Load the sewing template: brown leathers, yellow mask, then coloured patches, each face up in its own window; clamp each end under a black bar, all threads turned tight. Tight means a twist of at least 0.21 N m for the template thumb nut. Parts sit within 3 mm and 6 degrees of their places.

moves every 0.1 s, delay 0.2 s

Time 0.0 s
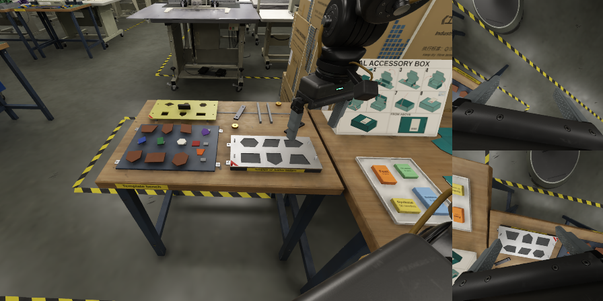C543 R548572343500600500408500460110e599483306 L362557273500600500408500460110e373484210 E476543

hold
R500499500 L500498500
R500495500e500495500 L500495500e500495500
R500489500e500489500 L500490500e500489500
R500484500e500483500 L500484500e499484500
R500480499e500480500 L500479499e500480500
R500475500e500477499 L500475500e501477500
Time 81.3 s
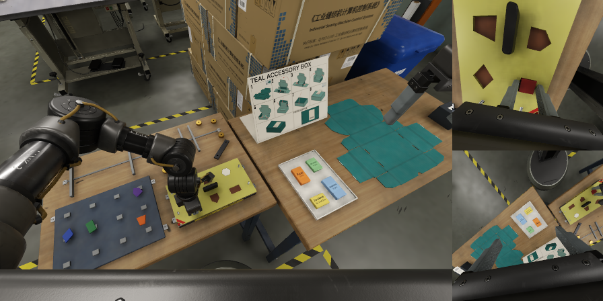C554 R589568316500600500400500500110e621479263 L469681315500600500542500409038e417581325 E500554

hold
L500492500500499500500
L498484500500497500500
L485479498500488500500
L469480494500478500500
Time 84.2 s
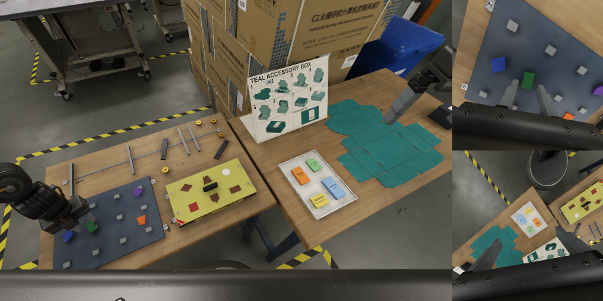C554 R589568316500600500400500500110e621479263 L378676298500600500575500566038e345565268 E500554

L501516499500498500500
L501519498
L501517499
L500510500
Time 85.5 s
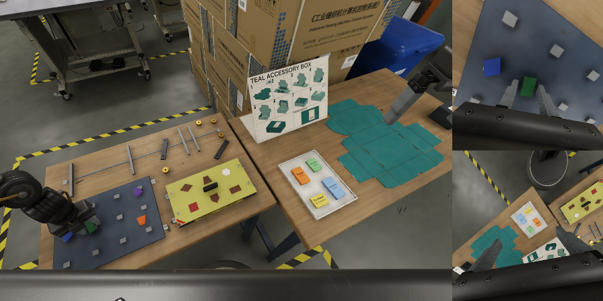C554 R589568316500600500400500500110e621479263 L379684298500600500574500567038e347569270 E500554

hold
hold
hold
hold
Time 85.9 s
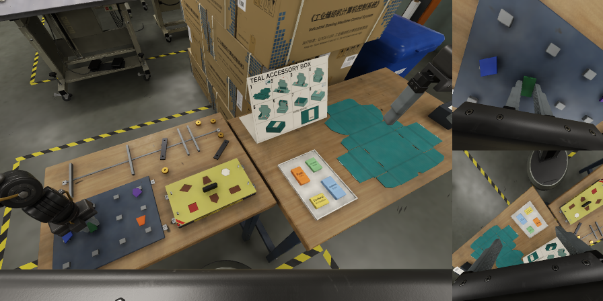C554 R589568316500600500400500500110e620479262 L379684298500600500574500567023e346569270 E500554

hold
hold
L496492496
L498484496499502501500
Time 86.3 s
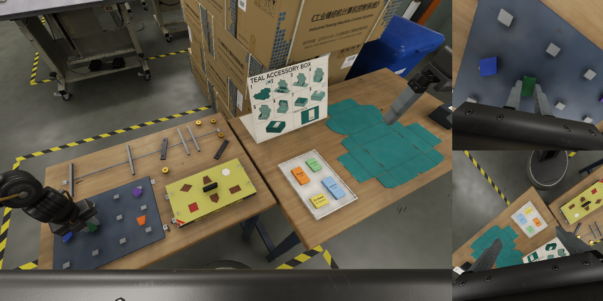C554 R589568316500600500400500500110e621479263 L379684298501600500574499567023e347569270 E500554

L516483503500509500500
L534487509500516500500e509500523
L551492515500521500500e518506539
R502501502 L558494517500524500500e526508548
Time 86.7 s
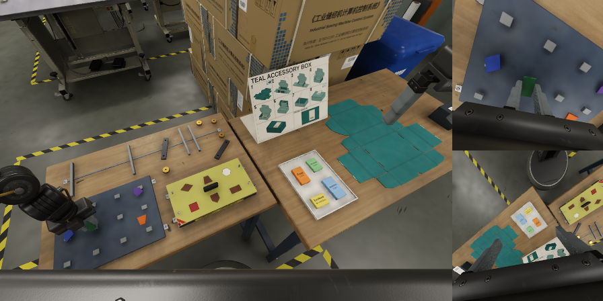C554 R589568316500600500400500500110e621479264 L383679299500600500579500561023e347567270 E500554

L561496517500525500500
L561496516500525500500
L560496515500524500500
L561495515499524500500
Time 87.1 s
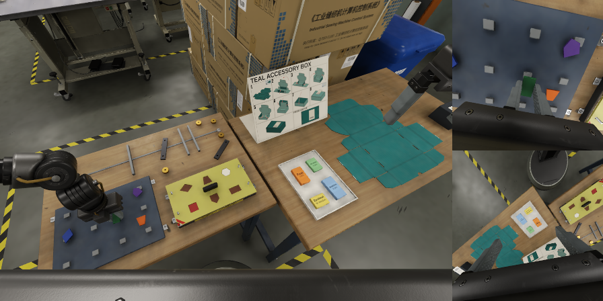C554 R589568316500600500400500500110e621479262 L405677305500600500595500532023e356570287 E500554

L561495516499524500500e551506547
L561496517500524500500e556503544
L561496517500525500500
L559496516500524500500
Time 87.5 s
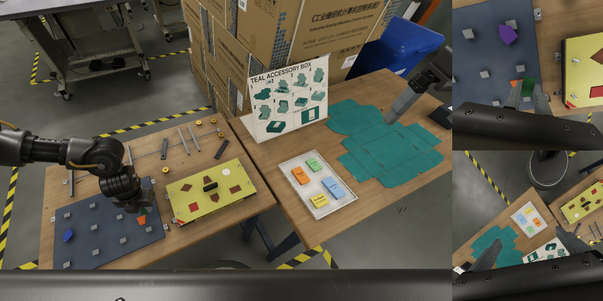C554 R589568316500600500400500500110e621479263 L430675312500600500600500499023e375574307 E500554

L560495515500524499500
L561495516500525499500
L559496516500524500500
L560497516500524500500e562494517
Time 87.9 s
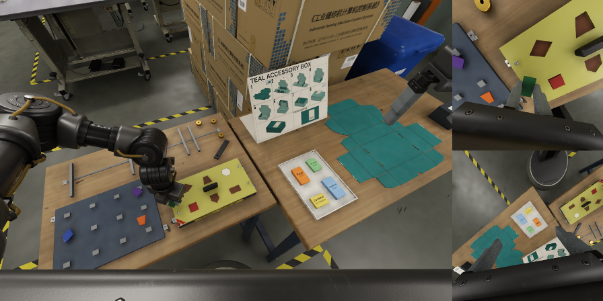C554 R589568316500600500400500500110e621479263 L454673318500600500594500465023e398575322 E500554

L561498516500524500500e563493513
R500500500 L561499516500525500500e562497507
L559502516500524500500e560499502
L559505516500524500500
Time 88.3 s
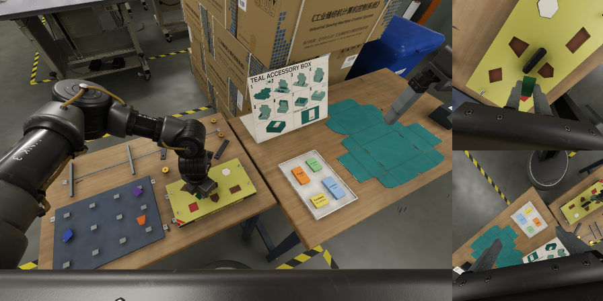C554 R589568316500600500400500500110e621479263 L478672325499600499576500435023e423573329 E500554

L553509514501522500500
L545513511501520499500
L528516507500514499500
L511516503500508499500
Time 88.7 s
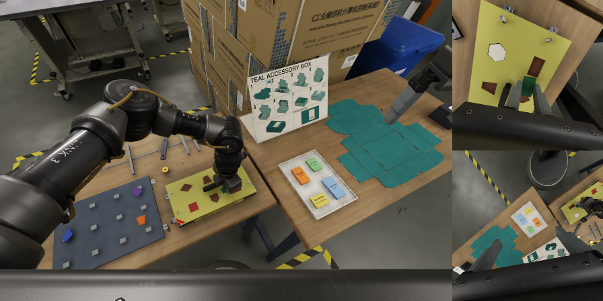C554 R589568316500600500400500500110e621479263 L501675331499600499552500414023e448573328 E500554

L501510501
hold
L499500501500500500500
L500500500
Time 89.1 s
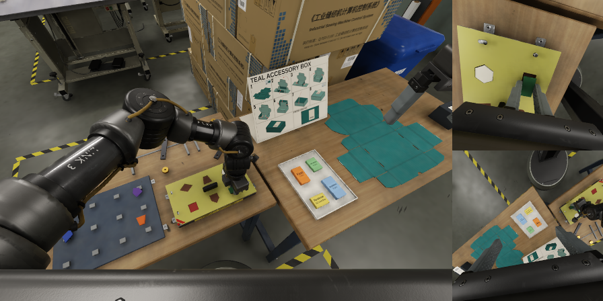C554 R589568316500600500400500500110e621479263 L506680332500600500542500409023e456577325 E500554

hold
L500501500
L501503501
L501504501500500500510
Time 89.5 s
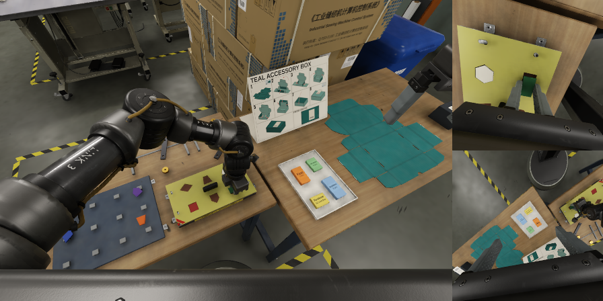C554 R589568316500600500400500500110e620479263 L506680332499600499542500409023e456577325 E500554

L501502500500500500509
hold
hold
hold
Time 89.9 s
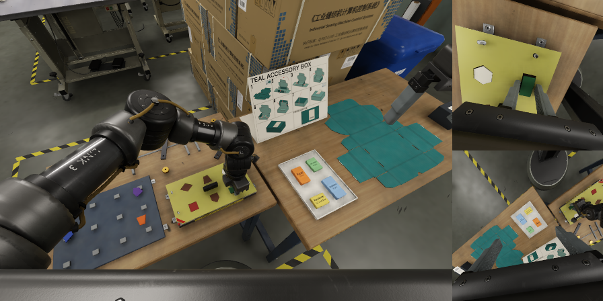C554 R589568316500600500400500500110e621479263 L507681333500600499542500409032e457577325 E500554

hold
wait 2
L499496501500499500500
L499492501500497500503
L500491501500490500500
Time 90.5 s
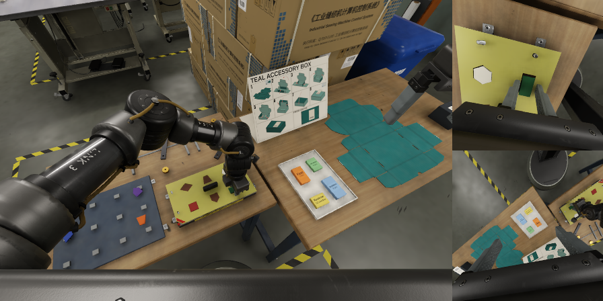C554 R589568316500600500400500500110e621479263 L507681333499600499542500409031e457577325 E500554

L500495500500481500507
L500498500500473500500
L500500500501468500505
L500500501501465500500
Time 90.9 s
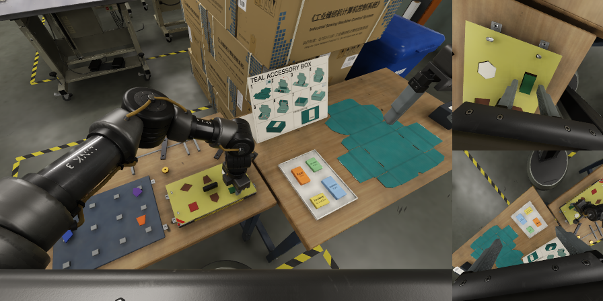C554 R589568316500600500400500500110e621479263 L507678333500600499554500416039e456576326 E500554

L500500500500464500504
L500500500500464500500
L500500500500464500505
L500500500500464500500
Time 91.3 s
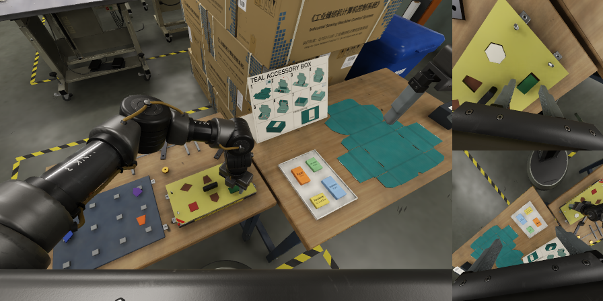C554 R589568316500600500400500500110e621479263 L507678333500600500587500450048e454581325 E500554

L500500501500464500504
L500501500500465501500
L500501500500467500503e500505498
L500502500500472500500
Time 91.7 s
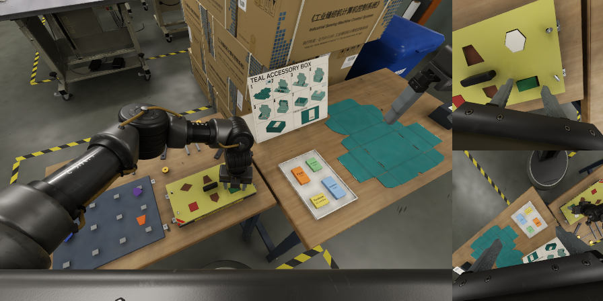C554 R589568316500600500400500500110e621479263 L507678333500600500600500498057e452585324 E500554

L500502500501478500500
L500505499500487500500
L500506500500494500480
L500505500
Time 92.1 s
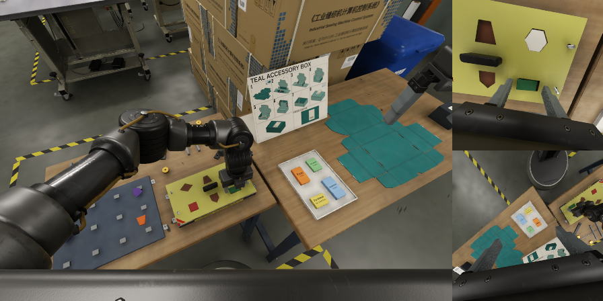C554 R589568316500600500400500500110e621479263 L507679333500600500593501537060e452587323 E500554

hold
hold
L500500500500501500519
L500501500
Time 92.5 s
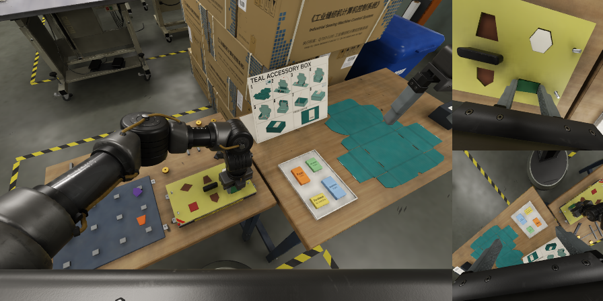C554 R589568316500600500400500500110e621479263 L507681333500600500591501542041e453589322 E500554

hold
hold
hold
hold
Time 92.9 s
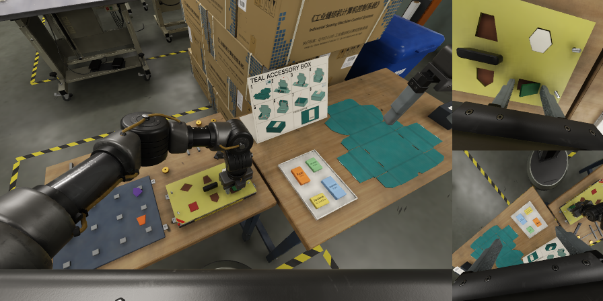C554 R589568316500600500400500500110e621479263 L507681333500600500591501542059e453589322 E500554

hold
hold
L500491500e500488505
L497482499500499500500e497478510
L483475496500498500500e483470515
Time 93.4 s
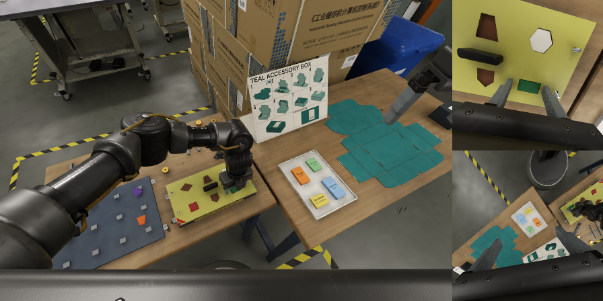C554 R589568316500600500400500500110e621479263 L507681333500600500591501542060e453589322 E500554

L466476490500497500497e466473515
L449483486500496500500e450481512
L440493483500495500500e442492506
L435499482499495500500
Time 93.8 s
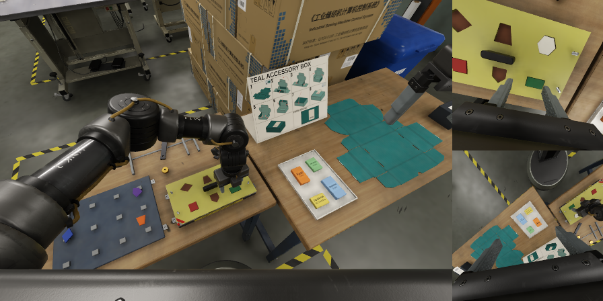C554 R589568316500600500400500500110e620479263 L500672331500600500590500544060e445579327 E500554

L435500481499495500500
L436500481499495500497
L437500481500495501495
L436500481500495501500
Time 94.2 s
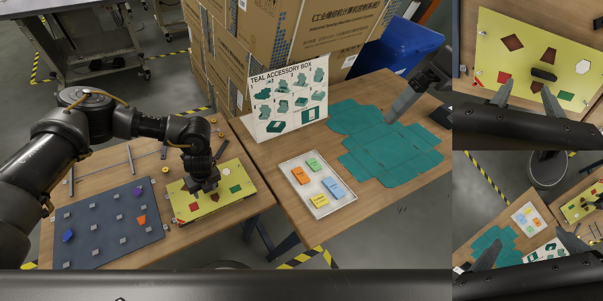C554 R589568316500600500400500500110e621479263 L476670324500600500587500550057e421576327 E500554

L437501481500495500500e439495478
L437501482500495500500
L438500482500495500497
L436500481499495500500
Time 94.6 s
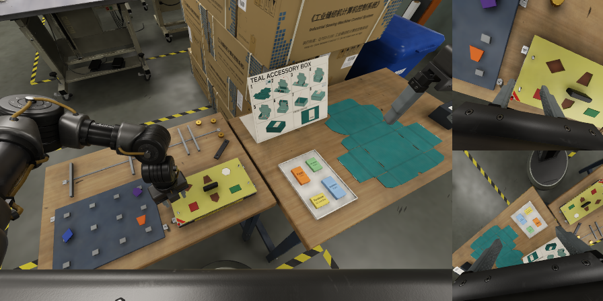C554 R589568316500600500400500500110e621479263 L450670316500600500583500556052e396576320 E500554

L437500481499495500500
L436500481500495500500
L437501481500496501497e449487448
L437501482500496501500e455485446
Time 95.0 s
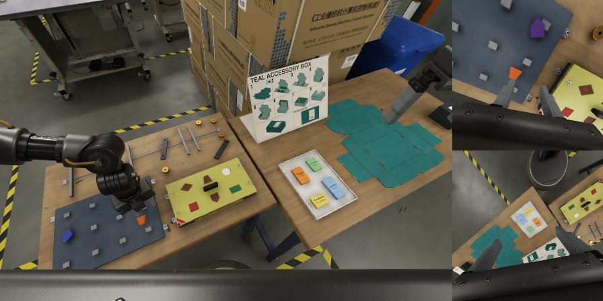C554 R589568316500600500400500500110e621479263 L425670309500600500579500562049e371573305 E500554

L437500482500495500500e460483443
L437500482500495500500e464483441
L437500482500495500497e470483442
L437500481500495500500
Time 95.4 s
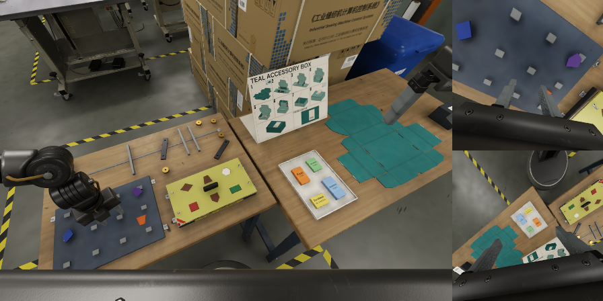C554 R589568316500600500400500500110e621479263 L400671301500600500575501566046e352568283 E500554

L438500481500495500500
L443502483500495500500
L451505486500496501500
L470511491
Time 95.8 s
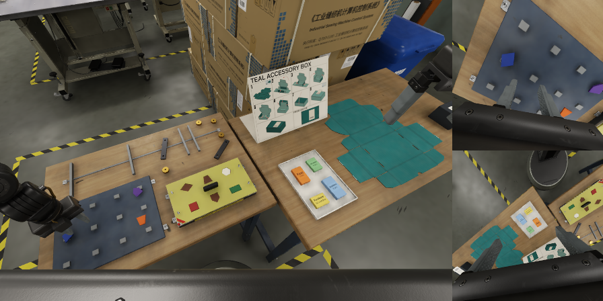C554 R589568316500600500400500500110e621479263 L374671294500600500570500572043e342561260 E500554

L488515497500499500500
L499511500
L501504501
hold
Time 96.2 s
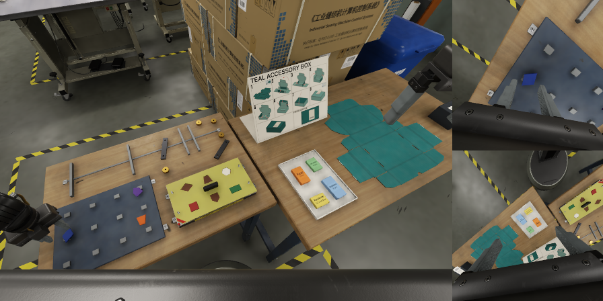C554 R589568316500600500400500500110e621479263 L361675290500600500567501574043e341560253 E500554

hold
hold
L501509500
L502517500
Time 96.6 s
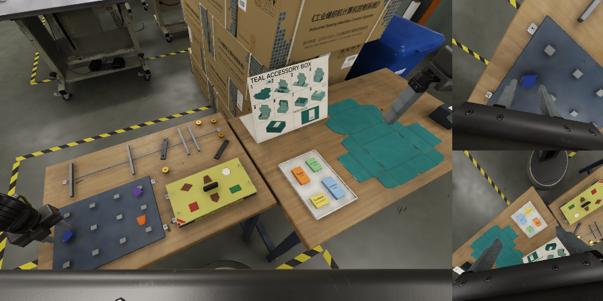C554 R589568316500600500400500500110e621479263 L361676290500600500567500574043e341561254 E500554

L502520500
L501517501
L500510500
hold
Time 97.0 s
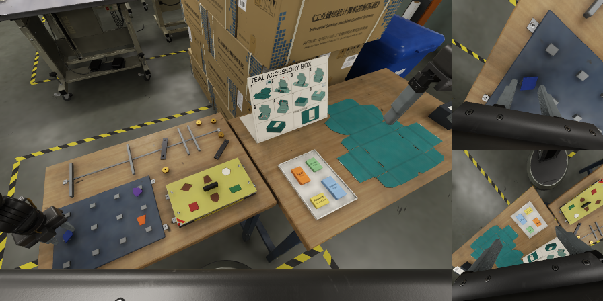C554 R589568316500600500400500500110e621479263 L361681290500600499567501574043e342563257 E500554

hold
L500499500501500500481
hold
hold
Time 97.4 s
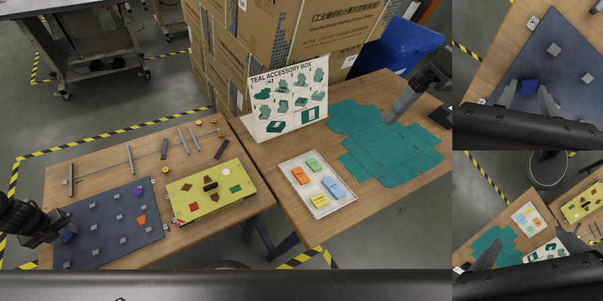C554 R589568316500600500400500500110e621479263 L361684290500600499567500574043e342565258 E500554

hold
hold
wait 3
L500492500
L503485501500502500500
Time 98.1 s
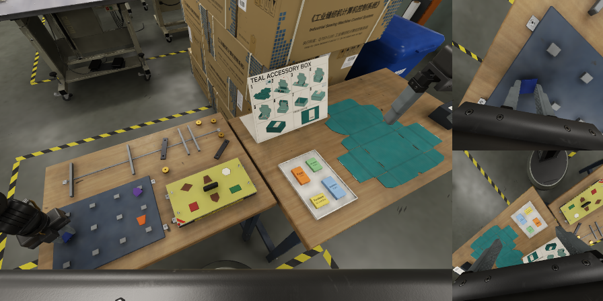C554 R589568316500600500400500500110e621479263 L361684290500600500567500574028e342564258 E500554

L517484507500508500500
L533488514500515501500e505501520
L547492522499519501500e510505536
L553494526499521500500e515509544
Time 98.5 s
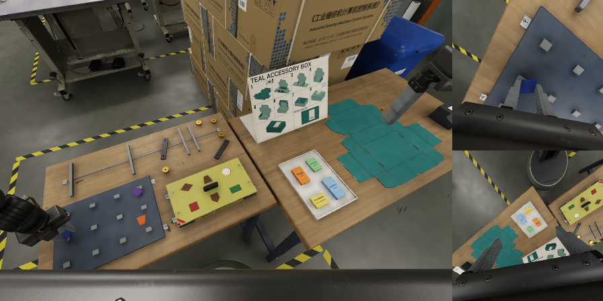C554 R589568316500600500400500500110e621479263 L366679292500600501572500569028e342563257 E500554

L557496526499521500500e519511548
L557497525500521500500e524512550
L558497525500522500500e529511553
L557497525500522500500e533510552
